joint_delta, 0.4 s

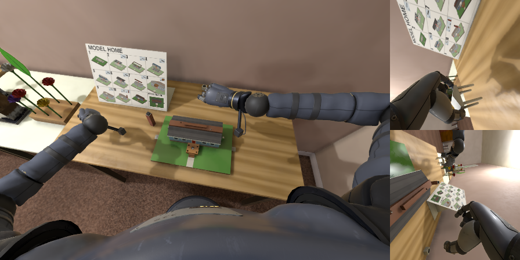R joints 73 59 -101 120 -2 -23 31, 538 -120 1012, 73 5 -68, 17 95 26, 43, tips 14 7 124, 15 86 125, 6 43 74, -10 40 66, -21 39 60. L joints 26 50 -47 99 -5 -80 30, 540 436 903, -1 74 -67, -100 -2 -1, 34, tips 15 -11 124, 15 -77 125, 6 -44 63, -10 -42 56, -22 -42 51. Torso joints 783. Base. Camera 117 -8 1479, 51 -6 -86, -12 -99 0

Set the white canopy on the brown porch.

R500500500500500499500500t500500500i500499500m500500500r500500500l499500500 L454541444668466540469485t500484498i502515497m500500500r500500500l501500500 B500500500
